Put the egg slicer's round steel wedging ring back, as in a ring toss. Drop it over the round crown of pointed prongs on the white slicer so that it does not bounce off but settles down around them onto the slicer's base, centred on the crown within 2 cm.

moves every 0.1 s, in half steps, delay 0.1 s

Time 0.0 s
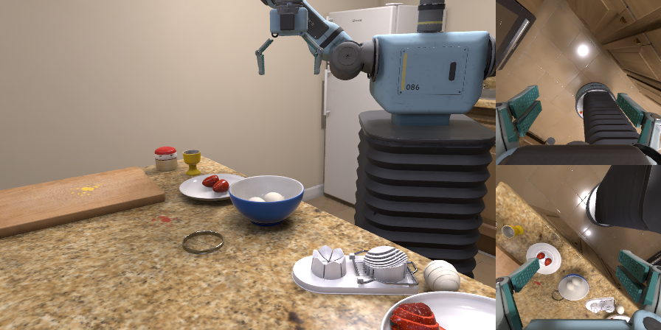C517 R525517493500600500598500480120e520461553 L648572386500600500402500520120e659533442

hold
R498498498
R491496493496494501500
R478492485490484503500
R463488475481476504500
R446482465475468509500
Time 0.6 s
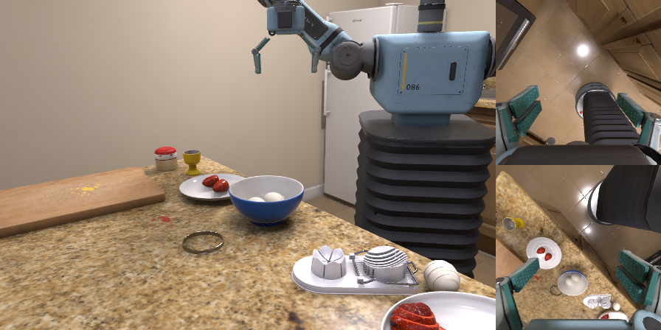C517 R522516490499600495599500487120e519462553 L648572386500600500402500520120e659533442

R429476459468458514500
R413472453465452520500
R397470451463450526500
R381472449462448534500
R373478454465450540500
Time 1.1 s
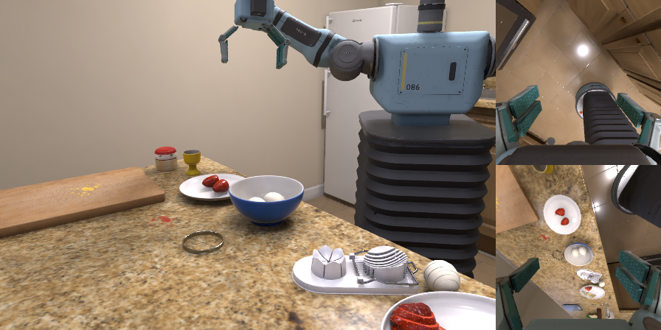C517 R501509479495593465596515525120e508477555 L648572386500600500402500520120e659533442

R364490457468452546500
R360506458473454551500
R364528459481458552500
R373552454492458551500e473604426
R388576446502456551500
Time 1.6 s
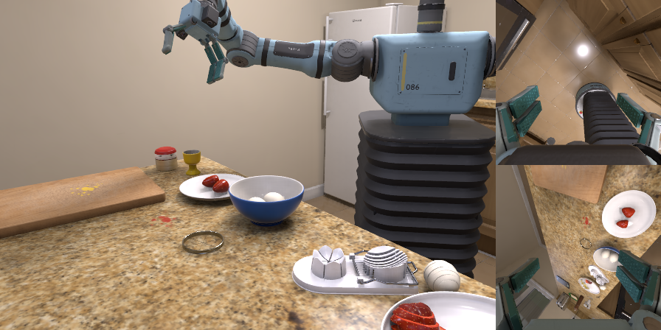C517 R467511469485578439563555554120e497502546 L648572386500600500402500520120e659533442

R407596434512458550500
R426608414518462549500
R451616395524466547500
R484610383533464544500
R519596379539460543500
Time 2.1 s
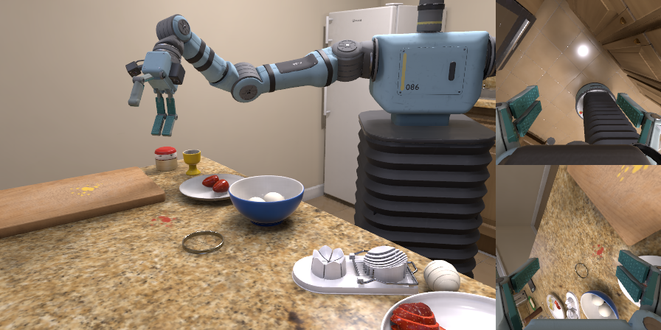C517 R448538448480579441513561578120e498523518 L648572386500600500402500520120e659533442

R547578381541452543500
R566558387543448542500
R579536397541446539500
R582516411540446537500
R576504425536450535500
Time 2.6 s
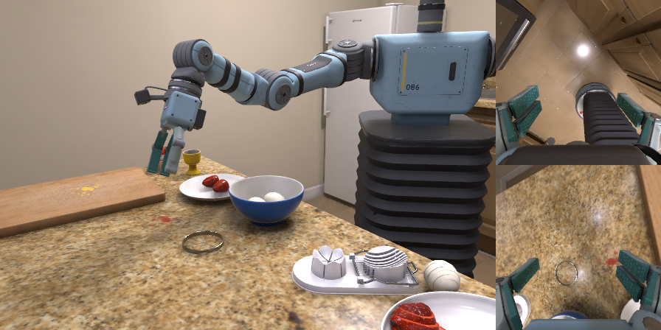C517 R462554420474588461458526587120e513524486 L648572386500600500402500520120e659533442

R570496438531454530500
R556490455523464523500
R540490469518472516500
R525492481511484511500
R511496493503494504500
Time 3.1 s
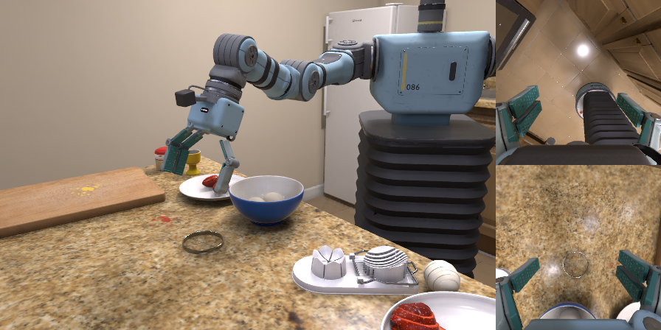C517 R476553407466590472428494569120e527519473 L648572386500600500402500520120e659533442

hold
hold
hold
R500532502500500500496
R500564504500500500482
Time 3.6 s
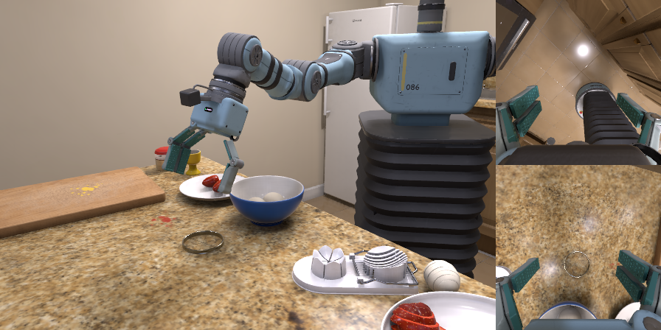C517 R477553407465589472428493569120e528519472 L648572386500600500402500520120e659533442

R497580506
R498578504498500500487
R500562502
R502544502
R502524502
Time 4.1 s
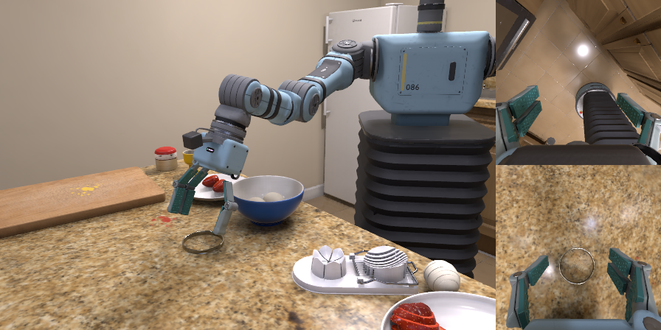C517 R477572408465589471428494569098e528530474 L648572386500600500402500520120e659533442

R502510500
hold
R500500500
hold
hold
R500512500
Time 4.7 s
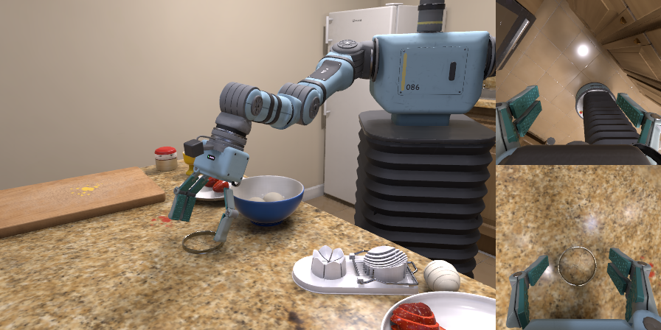C517 R477574408465589471428494569098e528532475 L648572386500600500402500520120e659533442

R502524500502500500500
R502524500
R500516500
R500508500
hold
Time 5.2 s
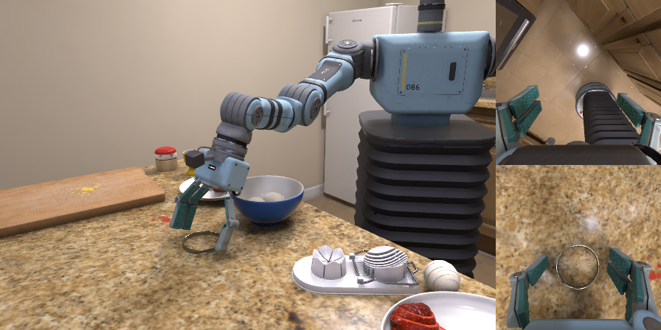C517 R477579408465589472428493569098e528532475 L648572386500600500402500520120e659533442

hold
R500498500500500500473
hold
hold
hold
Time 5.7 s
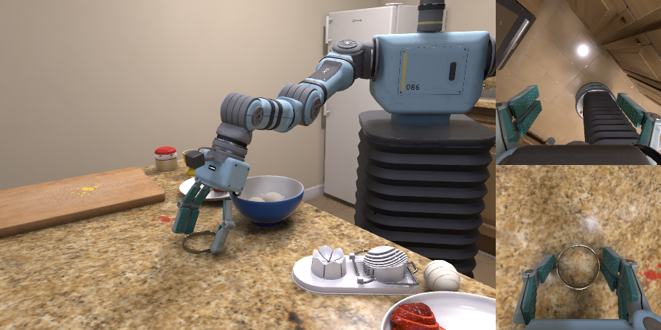C517 R477579408465589472427493569074e529532475 L648572386500600500402500520120e659533442

R500500502500500500494
hold
hold
R500500500
hold
hold
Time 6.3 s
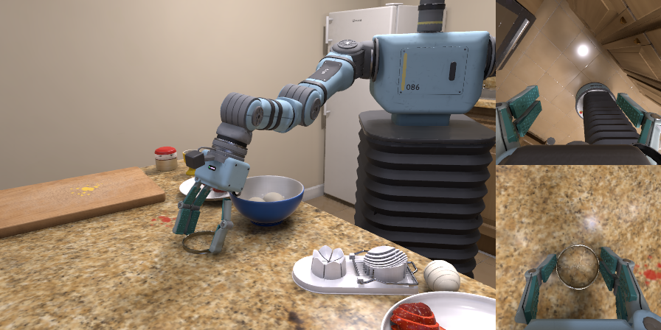C517 R477579408465589472427493569074e528533475 L648572386500600500402500520120e659533442

R500476500
R504450499498502500500
R522430489494506501500
R545428475490512501500
R571450463488516501500
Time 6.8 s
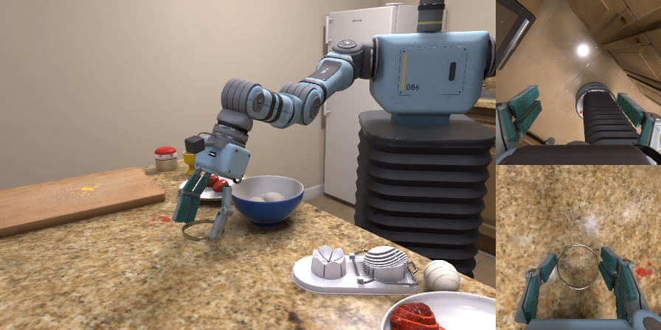C517 R478570407464589471429495570074e529532474 L648572386500600500402500520120e659532442

R586476454488516501500
R593494449488514501500
R597500448488514501500
R597500448488516501500
R593498449486516500500
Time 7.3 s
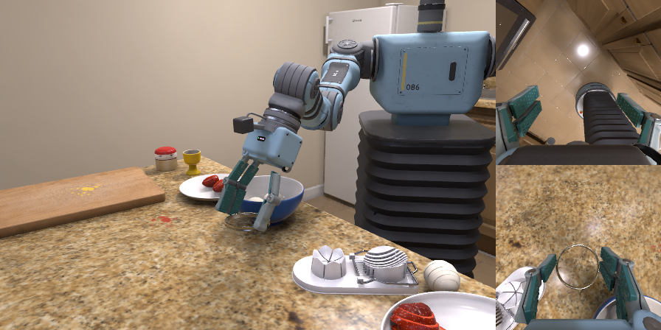C517 R500564396459585467439502579074e542535468 L648572386500600500402500520120e659532442

R595498449486514500500
R595500451486514502500
R584500456488512501500
R569500462490510501500
R541504475494506499500
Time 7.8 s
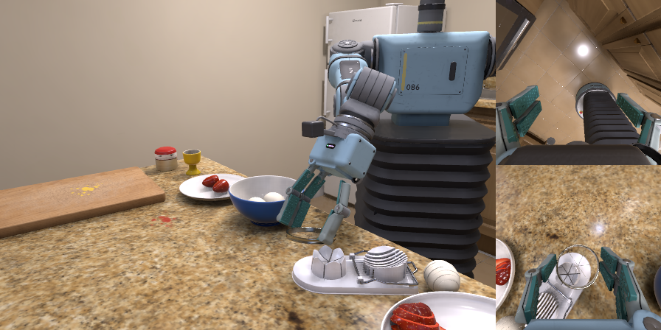C517 R523564383453581464451510586074e559531462 L648572386500600500402500520120e659533442

R513506490
R500506498
R496504501
R498502502
hold
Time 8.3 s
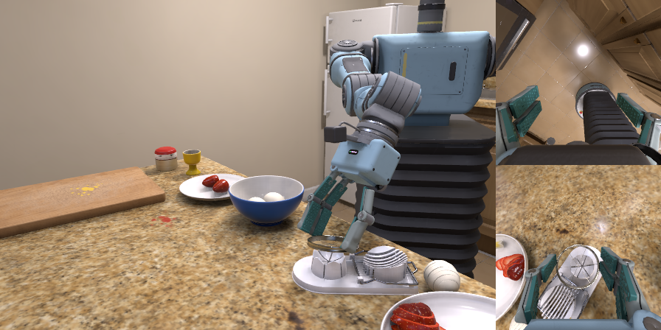C517 R528565380453580463453513587074e562527461 L648572386500600500402500520120e659533442

hold
hold
R498504504
R493508507500500502500
R493510505
R498508502
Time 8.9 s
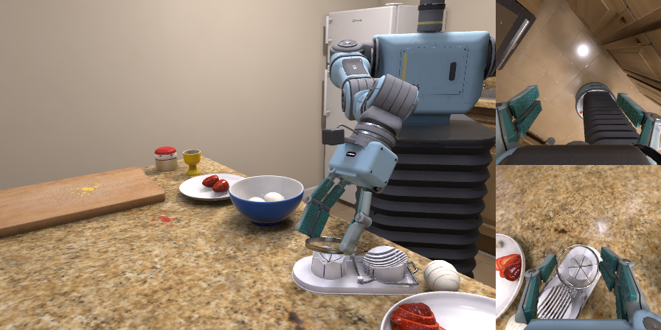C517 R528566381452579463453512587074e562529461 L648572386500600500402500520120e659533442

R500504500
hold
hold
R500510500
R502520502498500498500
R502524502
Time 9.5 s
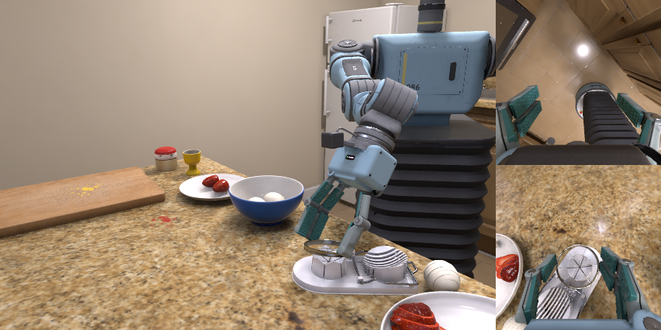C517 R527568381452579463453512587074e562529461 L648572386500600500402500520120e659533442

R500520500
R500514500
R500510500
hold
hold
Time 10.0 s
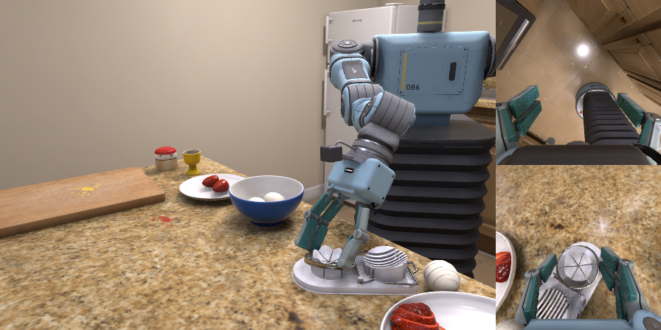C517 R528573381452579462453513587074e562532462 L648572386500600500402500520120e659533442

hold
R500500500500502500516
hold
R502498500500500500500
hold
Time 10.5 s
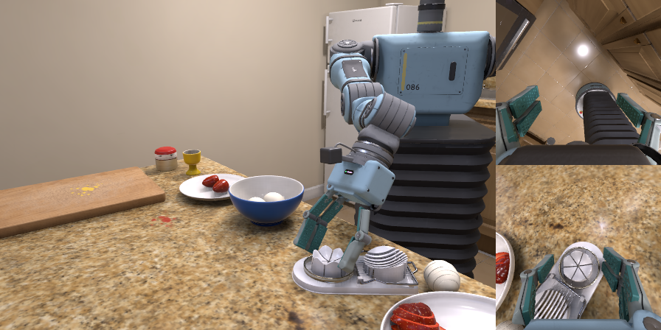C517 R527573381452579463454513588089e562531462 L648572386500600500402500520120e659533442

R500486502
R500464502
R500438500500500500514
R500420500
R500412502502500500530
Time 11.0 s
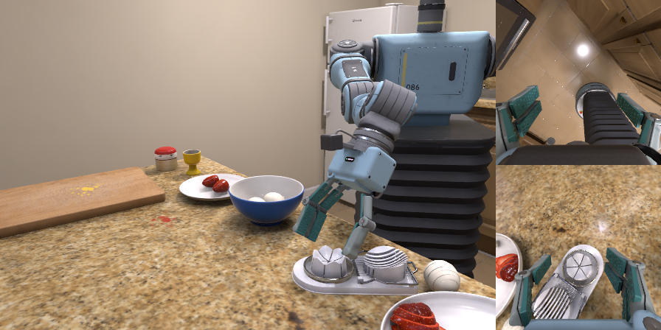C517 R528566381452579462453514587090e562530462 L648572386500600500402500520120e659532442

R500410502
R500428500
R500464500
hold
hold
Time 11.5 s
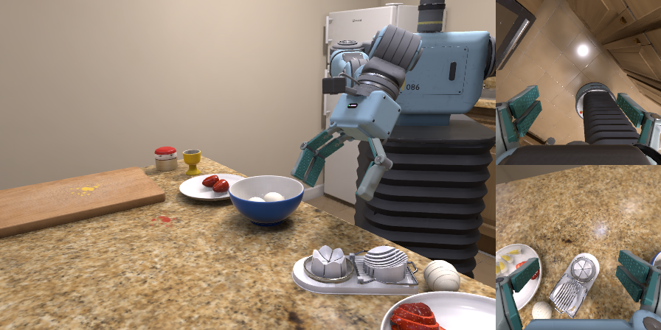C517 R528548381452580463453513587120e561518460 L648572386500600500402500520120e659532442

hold
hold
R500498502
hold
hold
hold
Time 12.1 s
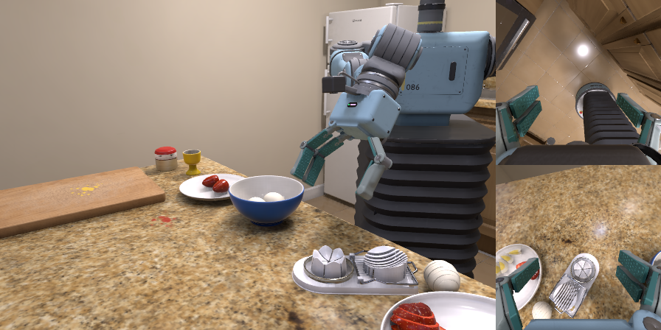C517 R528548381452580463453513587120e561518460 L648572386500600500402500520120e659533442

hold
hold
hold
hold
hold
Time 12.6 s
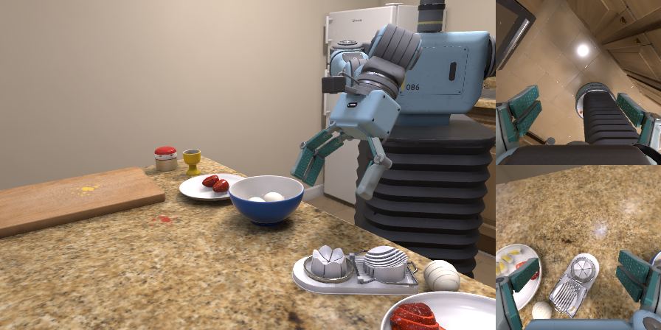C517 R527548381452580463453513587120e561518460 L648572386500600500402500520120e659533442

hold
hold
hold
hold
hold
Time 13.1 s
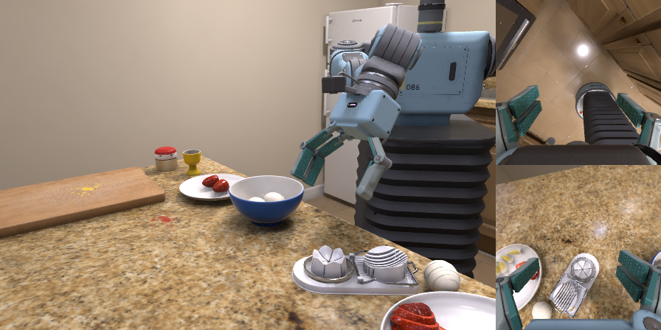C517 R527548381452580463453513587120e561518460 L648572386500600500402500520120e659533442

done
